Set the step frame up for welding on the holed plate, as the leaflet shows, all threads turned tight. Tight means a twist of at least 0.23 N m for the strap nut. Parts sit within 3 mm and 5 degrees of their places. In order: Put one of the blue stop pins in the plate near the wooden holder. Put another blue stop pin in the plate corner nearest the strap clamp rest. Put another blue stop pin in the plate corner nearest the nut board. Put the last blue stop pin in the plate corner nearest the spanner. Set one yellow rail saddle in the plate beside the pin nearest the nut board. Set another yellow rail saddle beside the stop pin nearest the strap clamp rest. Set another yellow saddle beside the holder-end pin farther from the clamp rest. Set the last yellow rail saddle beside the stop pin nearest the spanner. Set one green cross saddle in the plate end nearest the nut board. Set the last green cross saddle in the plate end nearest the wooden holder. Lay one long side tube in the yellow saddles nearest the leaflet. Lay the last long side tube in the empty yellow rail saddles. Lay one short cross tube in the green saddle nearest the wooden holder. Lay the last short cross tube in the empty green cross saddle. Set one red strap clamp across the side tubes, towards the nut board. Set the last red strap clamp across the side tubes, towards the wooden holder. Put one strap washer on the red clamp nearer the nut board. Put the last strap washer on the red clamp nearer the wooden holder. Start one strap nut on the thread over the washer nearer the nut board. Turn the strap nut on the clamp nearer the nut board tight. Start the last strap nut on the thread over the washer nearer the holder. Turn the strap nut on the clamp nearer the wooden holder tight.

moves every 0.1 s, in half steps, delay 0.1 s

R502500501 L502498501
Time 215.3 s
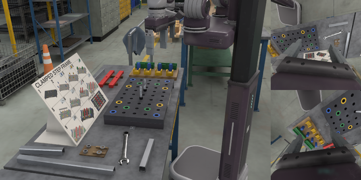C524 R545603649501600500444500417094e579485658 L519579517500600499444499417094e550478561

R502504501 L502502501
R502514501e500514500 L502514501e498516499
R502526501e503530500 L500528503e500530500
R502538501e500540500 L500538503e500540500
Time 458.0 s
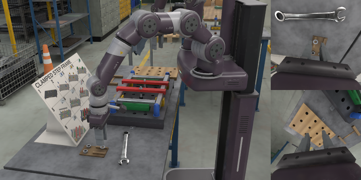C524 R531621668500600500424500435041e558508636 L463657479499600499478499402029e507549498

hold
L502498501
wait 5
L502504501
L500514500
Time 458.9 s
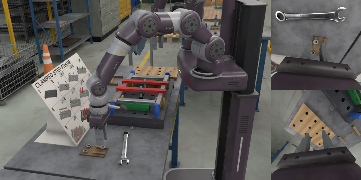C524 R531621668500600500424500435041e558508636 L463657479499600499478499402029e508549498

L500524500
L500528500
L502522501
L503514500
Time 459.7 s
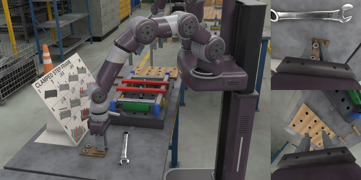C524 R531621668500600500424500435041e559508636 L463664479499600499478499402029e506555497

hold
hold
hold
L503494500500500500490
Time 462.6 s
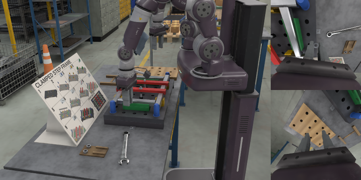C524 R531621668500600500424500435041e558508636 L489638526499600499457499410019e526523526

L554474592503512500500
L552474594502514497500
L547476597502514497500
L541480600503514500500
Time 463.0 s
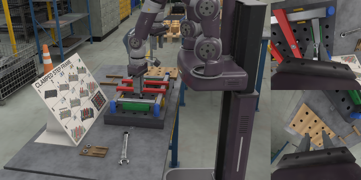C524 R531621668500600500424500435041e558508636 L501633546499600499448499415019e536517536

L530484604503514500500
L520490607502514497500
L510494607502512497500
L503498604503512500500
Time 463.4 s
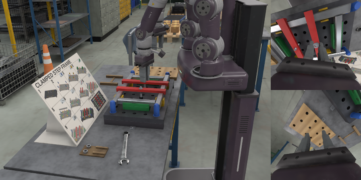C524 R531621668500600500424500435041e558508636 L508630569499600499439499421019e541516546

L501504593503512500500
L501508576503510500500
L499516549
L499524522
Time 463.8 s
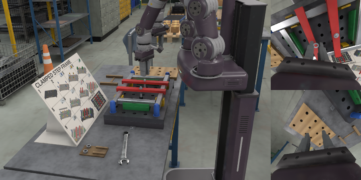C524 R531621668500600500424500435041e558508636 L508630589500600499433499426019e540521557

L500518507
L500508500
L501502498
hold
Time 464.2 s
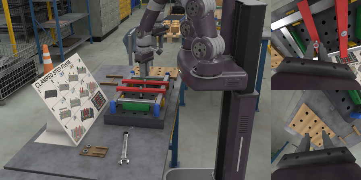C524 R531621668500600500424500435041e558508636 L508634592500600500433500426019e538524560

L501500498
hold
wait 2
L501498496
hold
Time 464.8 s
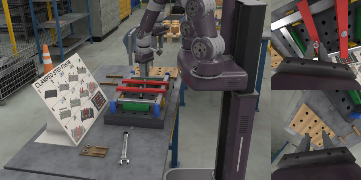C524 R531621668500600500424500435041e558508636 L508635592500600500433500426019e538524560

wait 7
L500500497
L500504497
L500506497
L501508498
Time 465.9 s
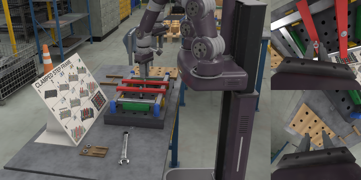C524 R531621668500600500424500435041e558508636 L508635592500600500433500426019e538524560

L501508498
L501508498
L501508498
L502508497
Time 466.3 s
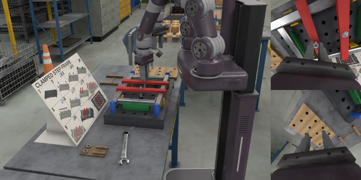C524 R531621668500600500424500435041e558508636 L508637592500600500433500426019e537525561

L501508496
L500510497
L501508498499500502500
L501506498
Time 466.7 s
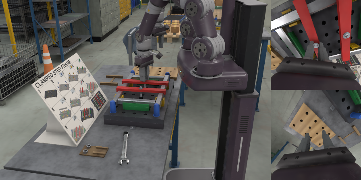C524 R531621668500600500424500435041e558508636 L508639592500600501433500426019e536526561

L501504498
hold
hold
L501498498
hold
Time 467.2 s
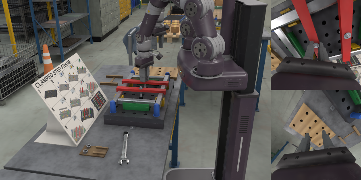C524 R531621668500600500424500435041e558508636 L508640592499600500433499426019e536527562

hold
hold
L501500498500500500510
hold
hold
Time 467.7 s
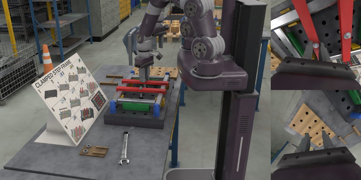C524 R531621668500600500424500435041e558508636 L508640592499600500433499426029e536527562

hold
L501496498
L502488497
L502476494
L498458489503496500500
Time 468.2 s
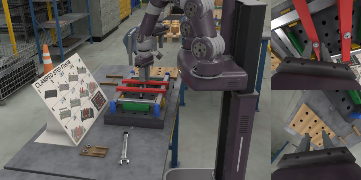C524 R531621668500600500424500435041e558508636 L508639592499600500433499426029e536526562

L497454473503490500500
L496472445500482500500
L492492417500474500500
L488498402500468500500
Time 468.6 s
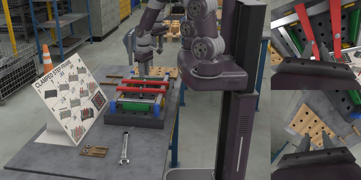C524 R531621668500600500424500435041e558508636 L507632585499600501438500421029e539521555

L486502395498466499497
L480504393498464499500
L472508397497464500500
L464514401497464500500
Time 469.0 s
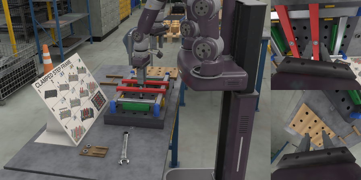C524 R531621668500600500424500435041e558508636 L503632563500600502460502408026e538518543

L456520402497464500500
L449524407497464500500
L444526408497464500500
L441526411499464502500
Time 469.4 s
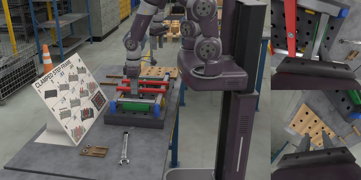C524 R531621668500600500424500435041e558508636 L494636543500600501486501401026e530520534

L440526410499462502500
L441526411496464502500
L441528411496464502500
L440528413499464502500
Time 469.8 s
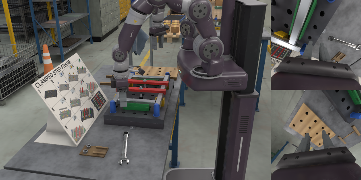C524 R531621668500600500424500435041e558508636 L481642523500600501513501401026e520527524

L440528410499464502500
L440528410499464502500
L441528411497464500500
L441528411497464500500
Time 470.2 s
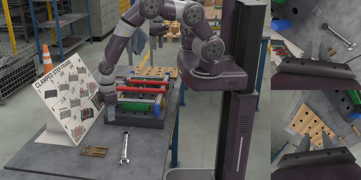C524 R531621668500600500424500435041e558508636 L468648504500600501540501408026e511537512

L442526414498464503500
L445524419498468503500
L451522429499470502500
L460520440499476502500
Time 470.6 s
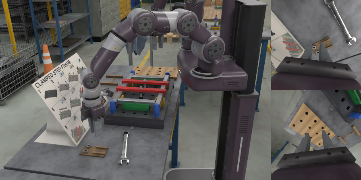C524 R531621668500600500424500435041e559508636 L456653488500600501560500420026e504551502

L469516455498482503500
L480510470499486502500
L487506480499490502500
L491502488
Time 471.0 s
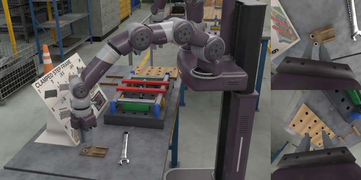C524 R531621668500600500424500435041e559508636 L448657475500600500573500432026e501561497

L496500495
hold
hold
hold
hold
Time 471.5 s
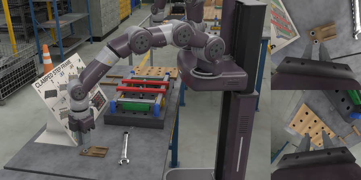C524 R531621668500600500424500435041e559508636 L447657474499600500574500433026e501563496

hold
L502498504
hold
hold
hold
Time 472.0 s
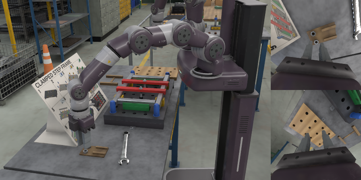C524 R531621668500600500424500435041e559508636 L447657474499600500574501433026e501562496

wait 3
L503504500
L503512500
L504522501
L503526500
L503522500
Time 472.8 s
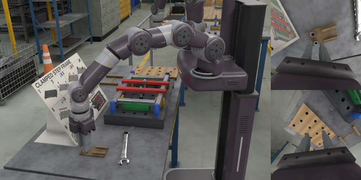C524 R531621668500600500424500435041e559508636 L447660474499600500574500433026e500565496

L503514500
hold
L502500501
L502498501500502500487
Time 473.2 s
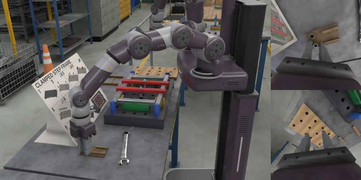C524 R531621668500600500424500435041e559508636 L447664474499600500574500433026e500567496

hold
hold
hold
L503498500500498500492
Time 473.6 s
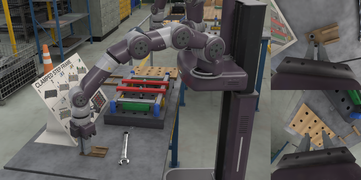C524 R531621668500600500424500435041e559508636 L447664474499600500574500433016e500567496

L503492500500498500492
L502484501500500500492
L502472501
L502460501
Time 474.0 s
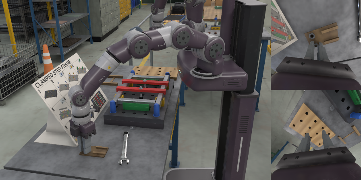C524 R531621668500600500424500435041e559508636 L447663474499600500574500433016e500566496

L502456501
L502458501
L501468498
L501480498
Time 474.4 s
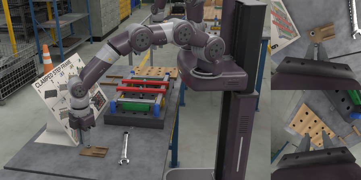C524 R531621668500600500424500435041e559508636 L447654474499600500574500433016e501560496

L502490501
L502494501
hold
hold
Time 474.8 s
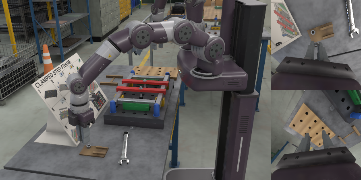C524 R531621668500600500424500435041e559508636 L447652474500600500574500433016e502558496

L505496506500498500500
L511494516500494500500
L519490529500488500500
L528486543500482500500
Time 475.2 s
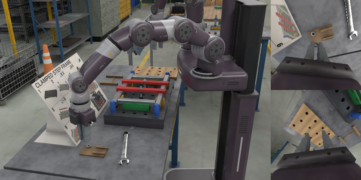C524 R531621668500600500424500435041e559508636 L448651476499600500576500435016e502557497

L538482560500476500500
L547480575500472500500
L554476585501466498500
L556474592501464498500
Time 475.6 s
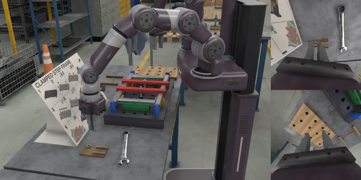C524 R531621668500600500424500435041e559508636 L457648490499600499587501451016e506546504

L557474595501462498500
L558476593501462498500
L556476592501462498500
L558474593501462498500
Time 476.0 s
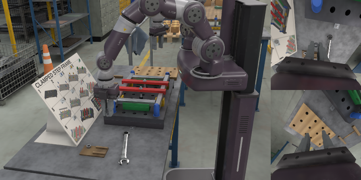C524 R531621668500600500424500435041e558508636 L469643511499600499598501478016e513534516

L558474593503462500500
L558476593503462500500
L556476592502464497500
L556474592502464497500
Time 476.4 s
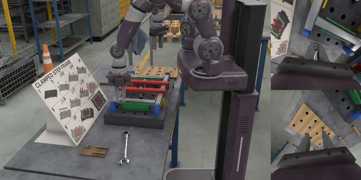C524 R531621668500600500424500435041e558508636 L481638531498600499600502506016e522525527

L555474593501462498500
L557476595503462500500
L554476588503464500500
L551478583501466498500
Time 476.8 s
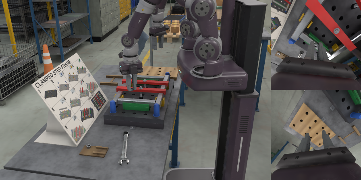C524 R531621668500600500424500435041e558508636 L492633549499600499595501531016e531520537

L542484571501472498500
L534492555501478498500
L521506535503486500500
L511518518503492500500
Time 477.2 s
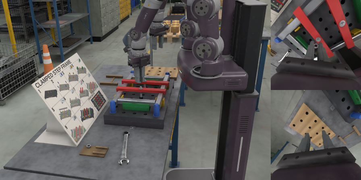C524 R531621668500600500424500435041e558508636 L502630566499600499586501551016e538518544

L504518505
L501510498
L501504498
hold
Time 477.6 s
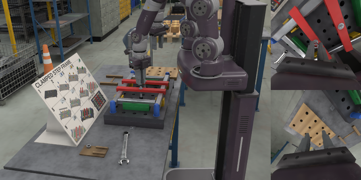C524 R531621668500600500424500435041e558508636 L502634567500600500585500553016e536519546

hold
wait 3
L501500496
hold
hold
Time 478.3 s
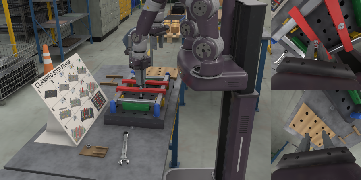C524 R531621668500600500424500435041e558508636 L502634567499600500585500553016e536519546

L501498498
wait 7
L501500498
L501502498
L501506498
L501508498
